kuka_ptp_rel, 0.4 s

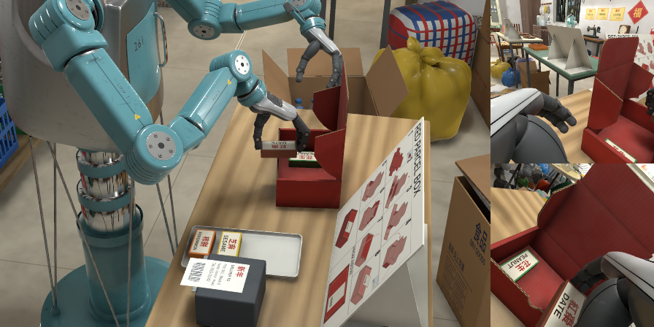R joints 50 28 -65 117 21 -88 59, 451 -64 117, 0 0 -100, 98 21 0, 75, tips 15 2 125, 21 93 126, 4 93 125. L joints 27 29 -8 94 75 -73 9, 502 181 154, -22 -67 -71, -95 31 0, 68, tips 15 -5 124, 21 -88 125, 4 -88 125. Torso joints 327. Base. Camera 660 -1488 1020, -16 82 -55, 98 20 0

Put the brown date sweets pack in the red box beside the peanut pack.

R: PTP_REL {A1 3.73, A2 -11.47, A3 -0.71, A4 -15.99, A5 -1.92, A6 2.22, A7 -0.04}
R: GRIP(60.4)
L: PTP_REL {A1 -0.05, A2 -0.02, A3 0.00, A4 -0.05, A5 0.00, A6 0.04, A7 -0.07}
L: GRIP(68.0)
